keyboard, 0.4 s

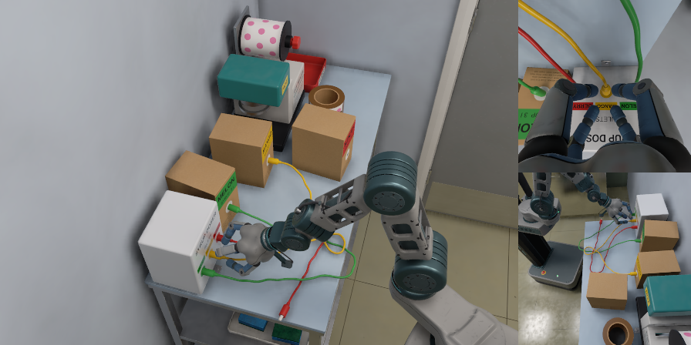R -143 1199 776, -69 68 26, -70 -52 -50, 37, tips 0 -28 157, 29 0 157, 0 28 157, -27 0 157. Camera 2089, -4 75 66, 100 5 0

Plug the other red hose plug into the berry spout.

> d32 r11 s19 i1 q12 l2 thumb 0 -1 0 ring -1 0 1
